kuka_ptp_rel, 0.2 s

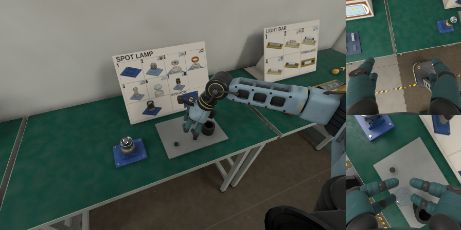R joints 69 69 -79 108 -93 63 -110, 485 -245 87, 20 31 -93, 84 -54 0, 17, tips 19 -15 108, 19 18 108, -19 21 110, -19 -21 110. L joints 64 136 -41 134 -52 73 -95, 301 392 322, 40 -12 -91, -23 -97 3, 112, tips 19 66 131, 19 -66 131, -19 -66 131, -19 66 131. Torso joints 679. Base. Head -23 46. Camera 126 -31 581, 64 -27 -72, -39 -92 0

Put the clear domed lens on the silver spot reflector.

R: PTP_REL {A1 1.20, A2 -3.44, A3 0.38, A4 1.02, A5 -2.29, A6 1.67, A7 6.40}
R: GRIP(16.6)
